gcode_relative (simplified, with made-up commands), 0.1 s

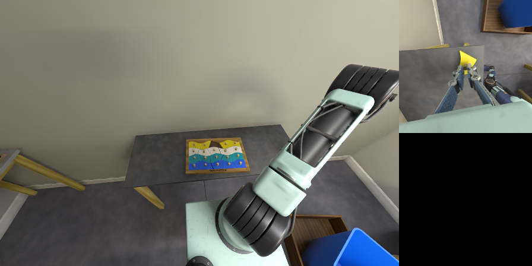R 316 -480 41, 0 0 -100, -98 -19 0, 11. Base. Camera -5 127 742, 62 -6 -78, -10 -99 0

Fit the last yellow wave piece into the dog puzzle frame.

G91 G1 X0.2 Y-0.1 Z7.8 A0.0 B0.0 C0.0 S6.3
